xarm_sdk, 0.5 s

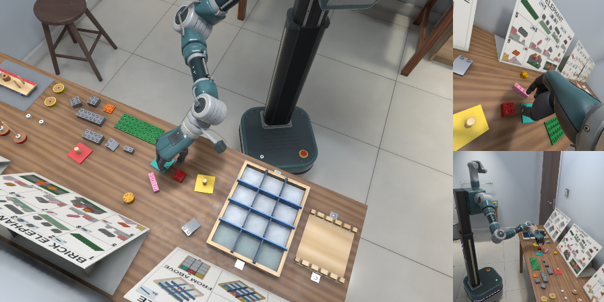R 422 -512 68, 9 -19 -98, 42 -88 21, 17, tips 15 24 124, 15 68 125, 6 43 75, -10 40 67, -21 39 59. Base. Camera 816 -410 901, -46 7 -89, 9 100 3
arm.set_servo_cartesian([422.0, -512.1, 67.7, 167.9, -0.1, 25.3])
arm.set_gripper_position(149)
arm.move_thumb(15.2, 23.8, 124.4)
arm.move_index(15.2, 67.9, 125.3)
arm.move_middle(6.2, 43.3, 74.5)
arm.move_ring(-10.0, 40.0, 66.5)
arm.move_little(-21.3, 39.0, 59.2)
base.move(0.0, 0.0, 0.0)

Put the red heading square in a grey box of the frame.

arm.set_servo_cartesian([362.0, -623.5, 67.9, 169.1, -13.1, 8.3])
arm.set_gripper_position(128)
arm.move_thumb(15.2, 25.8, 124.4)
arm.move_index(15.6, 68.5, 124.8)
arm.move_middle(6.1, 43.2, 73.9)
arm.move_ring(-9.9, 40.0, 65.5)
arm.move_little(-21.3, 39.0, 60.2)
